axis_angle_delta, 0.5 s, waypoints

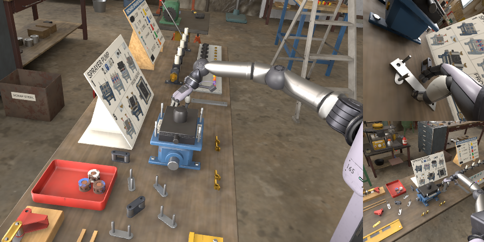R 507 -538 23, 0 0 -100, 93 36 0, 30, tips 13 18 104, 20 61 105, 5 61 105, -8 34 56. Base. Camera 806 553 677, -23 -82 -52, -97 22 8

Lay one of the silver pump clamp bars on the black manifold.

position: 0.1 0.0 -1.3; gripper: 1.7; thumb: 0.0 0.6 0.0; index: 0.0 -0.7 0.0; middle: 0.0 -0.8 0.0; ring: 0.0 0.0 0.0
base: 0.0 0.0 0.0
